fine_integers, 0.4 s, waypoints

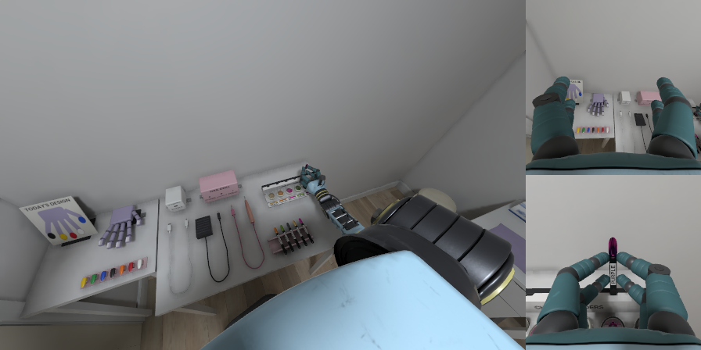R 482 -525 892, 97 -24 0, -24 -97 1, 8, tips 19 -13 131, 19 12 131, -19 12 131, -19 -13 131. L 437 317 1331, 88 -31 -37, -27 -95 14, 112, tips 19 66 131, 19 -66 131, -19 -66 131, -19 66 131. Base. Head -33 50. Camera 117 -42 1535, 54 -35 -76, -54 -84 0
48172,-52462,89201,20978,-2446,20880,838,1852,-1263,13071,1857,1194,13090,-1857,1211,13100,-1857,-1280,13086,43687,31666,133075,23821,-2198,15792,11170,1858,6612,13103,1857,-6612,13102,-1857,-6612,13102,-1857,6615,13100,0,0,0,-5684,8698

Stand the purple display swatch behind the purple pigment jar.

48143,-52487,88711,21009,-2455,20850,633,1852,-1150,13093,1857,1008,13000,-1857,1144,13101,-1857,-1182,13093,43660,31674,133089,23820,-2196,15791,11170,1858,6612,13103,1857,-6616,13100,-1857,-6616,13100,-1857,6616,13100,-2,8,-2,-5679,8697
